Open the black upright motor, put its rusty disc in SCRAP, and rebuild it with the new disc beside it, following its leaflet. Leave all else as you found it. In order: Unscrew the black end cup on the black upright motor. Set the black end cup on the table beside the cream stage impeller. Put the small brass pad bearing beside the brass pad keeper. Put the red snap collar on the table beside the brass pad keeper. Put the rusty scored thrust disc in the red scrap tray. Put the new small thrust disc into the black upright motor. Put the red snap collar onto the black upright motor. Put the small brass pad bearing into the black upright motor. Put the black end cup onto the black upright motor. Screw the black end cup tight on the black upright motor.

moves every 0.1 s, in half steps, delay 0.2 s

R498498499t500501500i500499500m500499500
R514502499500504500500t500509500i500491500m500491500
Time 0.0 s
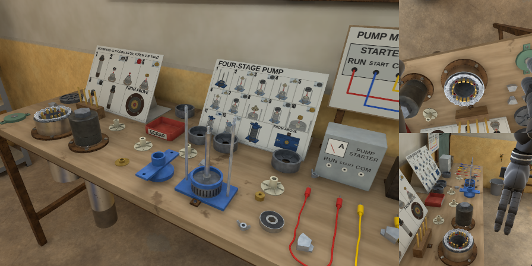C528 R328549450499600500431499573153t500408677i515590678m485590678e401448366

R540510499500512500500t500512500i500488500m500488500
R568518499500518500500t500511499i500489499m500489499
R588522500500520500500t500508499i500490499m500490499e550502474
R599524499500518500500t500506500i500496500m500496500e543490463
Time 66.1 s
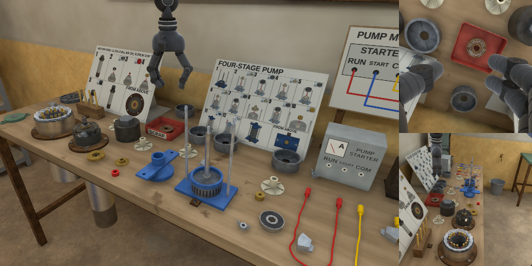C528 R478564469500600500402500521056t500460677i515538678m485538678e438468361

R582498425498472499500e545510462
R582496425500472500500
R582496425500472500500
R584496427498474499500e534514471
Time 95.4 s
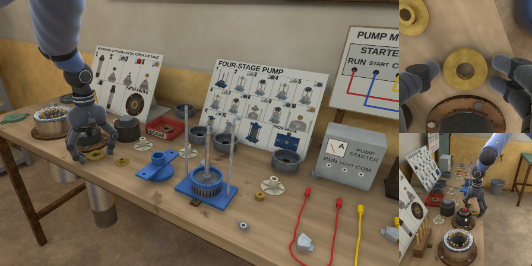C528 R415613429500600500412500453066t500455677i515543678m485544678e458472343

R497500500498498499500t500508500i500493500m500493500
R497502500498496499500t500512500i500488500m500488500
Rt500512500i500488500
R498502499501498498500t500500499i500490500m500488500
Rt500506498i500496499m500499500
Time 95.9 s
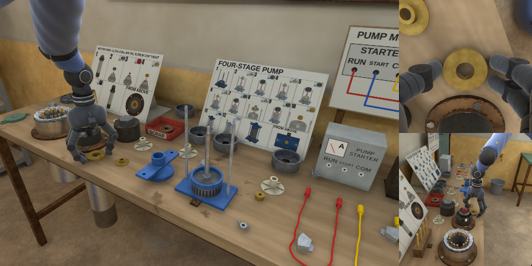C528 R415613429500600499412500452053t500462677i515536678m485537678e458472343

Rt500518495i500489497m500492498
Rt500529491i500482495m500486496
R498500499t500529490i500479494m500482495
R498490499t500529490i500476493m500479494
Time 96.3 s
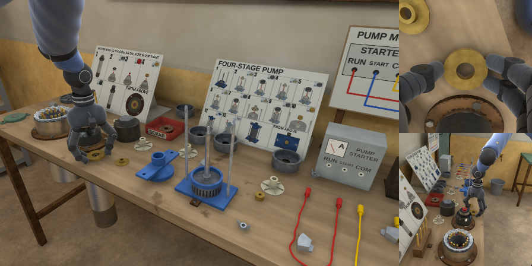C528 R415613429500600500413500451050t500462676i515535678m485535678e458472343

R498476499t500528491
R497456500e490476487
R496440502500502500500e485466480
R496420502500514500500
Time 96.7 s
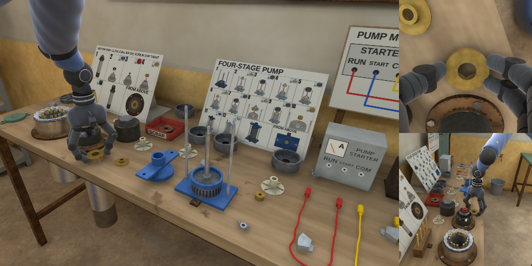C528 R416610429500600500413500451048t500465676i515535678m485535678e457469341

R495406506500528500500
R489402517500548500500
R479410532498566499500e476478506
R465434554498574499500e469492537
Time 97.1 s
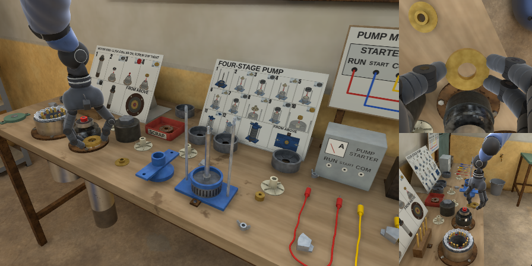C528 R415594430500600500407500464048t500465676i515535678m485535678e454462336

R454458574498574499500e466508560
R451482581500574500500e467524574
R451496579501572498500e470532577
R458506564501560498500e476534566
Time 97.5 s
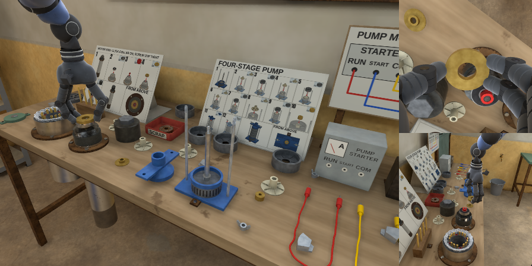C528 R408582442500600500401500516048t500465676i515535678m485535678e447462346

R467512546501542498500e485530550
R484516523502522501500e497524529
R494514508
R498510499
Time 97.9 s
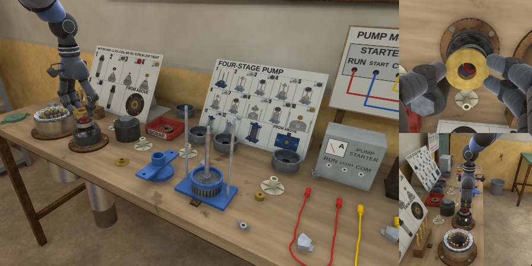C528 R400584453500600499415500552048t500465676i515535678m485535678e443467356

hold
R497496500501500498500
hold
hold
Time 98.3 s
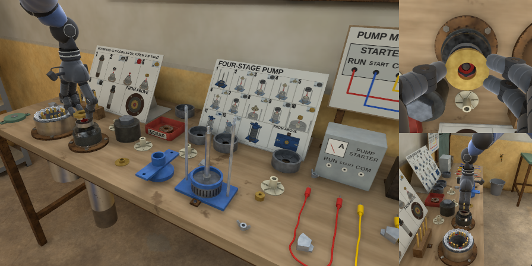C528 R400586454499600500415499553048t500465676i515535678m485535678e444469357

hold
R498500499
R501502498
R501504498
R498504499
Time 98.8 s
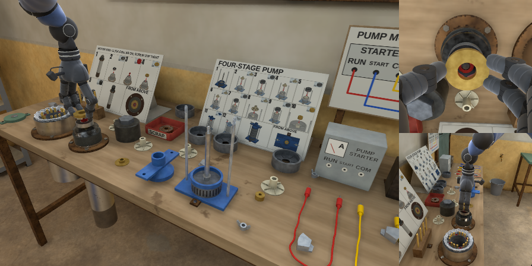C528 R400586454500600500415500553048t500465676i515535678m485535678e444469357

R497506500
R497506500
R497506500
R497506500
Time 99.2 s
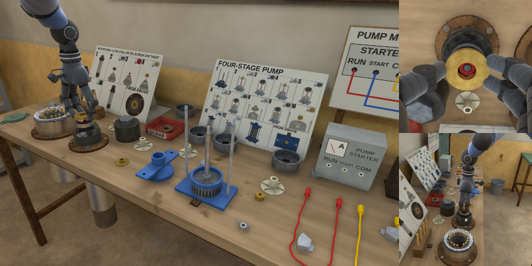C528 R401588454500600500415500553048t500465676i515535678m485535678e445470357

R497506500
R497504500
R497502500
hold
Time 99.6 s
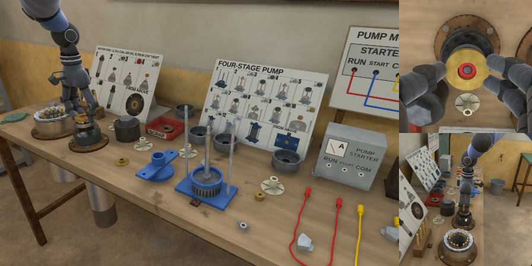C528 R401590454500600500415500553048t500465676i515535678m485535678e445471358

hold
Rt500526492i500477494m500480495
Rt500513497i500489498m500490498
Rt500499500i500500501m500500501
Rt500499500i500502500m500502500
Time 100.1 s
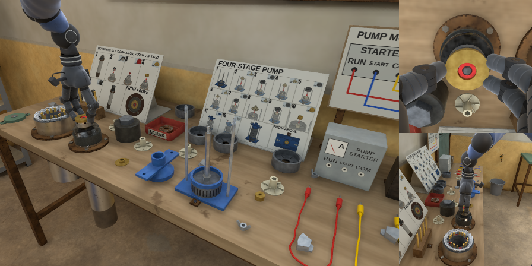C528 R401590454500600500415500553048t500464676i515535678m485535678e445471358

R498498499t500498500i500503500m500503500
R498494499t500497500i500504500m500504500
R497488500t500492500i500509500m500509500
R497476500t500484500i500516500m500516500
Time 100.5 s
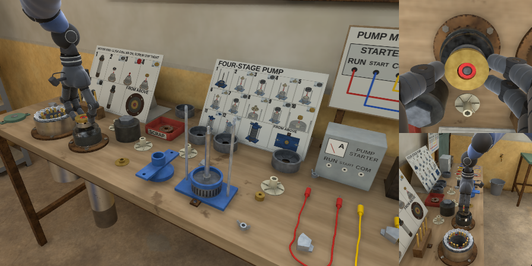C528 R401590454500600500415500553054t500461676i515538678m485538678e445471357

R499466502498494499500t500478500i500522500m500522500
R516466508500462500500t500477500i500522500m500522500e481474492
R537474515500430500500t500485500e475468492
R557484522500414500500e471466494
